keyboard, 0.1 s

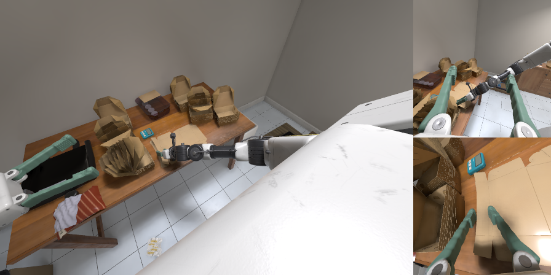R -277 739 465, -66 63 41, 73 39 56, 30. L -322 305 182, 66 7 75, 75 4 -66, 124. Head -34 52. Camera 767, 0 79 62, 100 0 0

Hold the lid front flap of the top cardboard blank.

R> k1 j1 x1
